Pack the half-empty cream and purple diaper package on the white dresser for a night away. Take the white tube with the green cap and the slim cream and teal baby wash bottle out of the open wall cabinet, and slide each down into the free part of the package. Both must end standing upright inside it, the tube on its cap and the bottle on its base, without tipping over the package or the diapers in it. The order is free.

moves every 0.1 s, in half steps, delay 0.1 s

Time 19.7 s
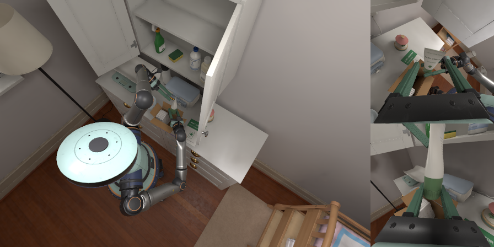C565 R477763400475522594595524520038e489778279 L477733405566565461508443418069e450675361

R510524486501506486500 L516494492482490531500e503502486
R507522487501506486500 L514496493484488533495e502502490
R509522488501506486500 L510500494486488534500e497498495
R507524489501506486500 L507504496486488532495e505502497
R506524491501506486500 L505506497488486532500e508504500
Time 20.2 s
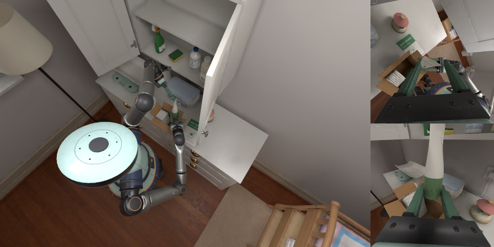C565 R480769397484523596599510514038e488781273 L480733403549576457534438429054e451676359

R506522493503506486500 L503508497490486535495e504504501
R504524493503506488500 L499510498490486535500e501502504
R504526493501508488500 L496512499490486533500e501500506
R503524495501508486500 L494514499492486533500e511506507
R501524496501508486500 L494514499492486533500e511504507
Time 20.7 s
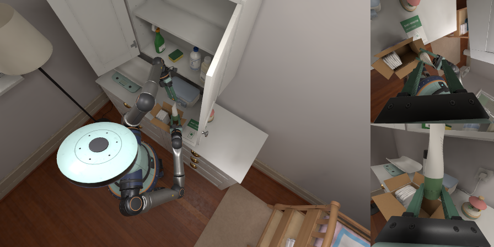C565 R481776395494523597600498507038e485787270 L480735402529584455561448441049e453677360

R501522496501506488500 L494514499494486534500e508504508
R499520498500506490500 L490516498494486534500e504502511
R500520498502506490500 L488518497494484534500e507504512
R500516500502506492500e491510496 L490516500495486532500e512506511
R500514500501504494500e495506495 L490516500495488530500e509504514
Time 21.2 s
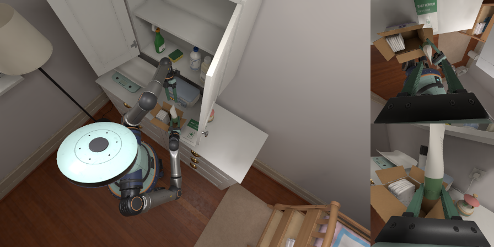C565 R481782394501522597599488501038e481791269 L477740402508588452582467454049e455678363

R498512500499504494500e492508498 L492514500496490524500e505504512
R498508500 L494508501498494516500e505504505
R498502500500502498500
hold
hold
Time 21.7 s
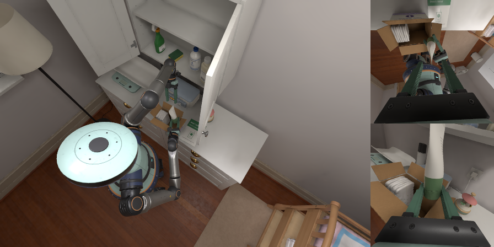C565 R480784394504522597599485499038e480793269 L476742402499587451588477458049e456679365

hold
R500500500 L496520489
L492540480502500499500
L494550474
L496550472
L497542477
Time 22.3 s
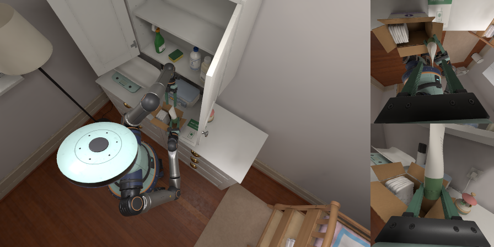C565 R480784394504522597599485499038e480793269 L475750398500588452588477458049e458680360

L498528483
L500514492
L500506498
hold
L500500500500500500495
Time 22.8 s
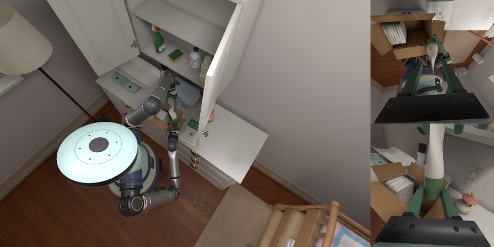C565 R480784394504522597599485499038e480793269 L475756395500588452588477458049e459681358

hold
L500498500500500500495
L500498500500500500495
hold
L500500500500500500495
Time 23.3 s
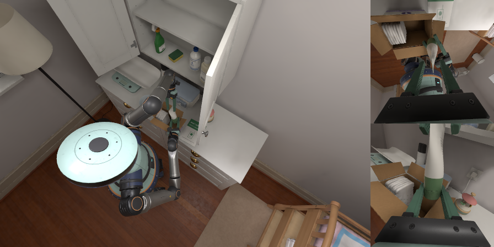C565 R480784394504522597599485499038e480793269 L475755395500588452588477458039e459681358

hold
L500500500500500500495
hold
L500500500500500500495
hold
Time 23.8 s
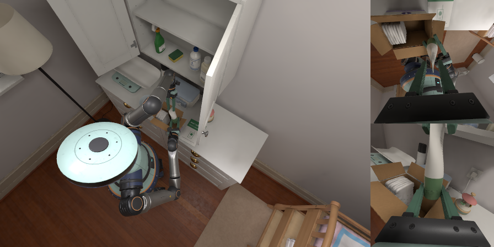C565 R480784394504522597599485499038e480793269 L475755395500588452588477458025e459681358

L500500500500500500495
hold
L498500500500500500495
hold
L500500500500500500495
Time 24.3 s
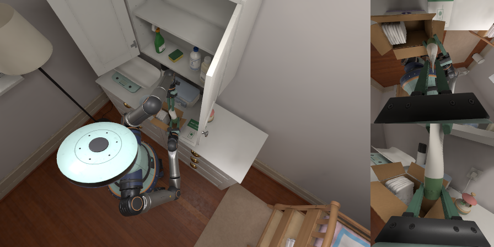C565 R480784394504522597599485499038e480793269 L475755395500588452588477458014e459681358

hold
L500500500500500500497
hold
hold
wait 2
R500500500500500500540
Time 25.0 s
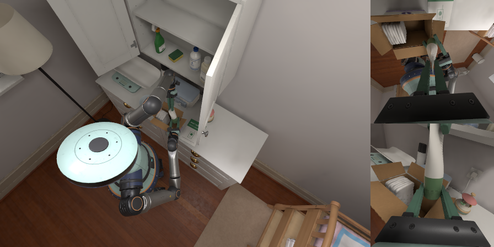C565 R480784394504522597599485499038e480793269 L475755395500588452588477458010e459681358

R500500500500500500540
R500500500500500500539
hold
hold
hold
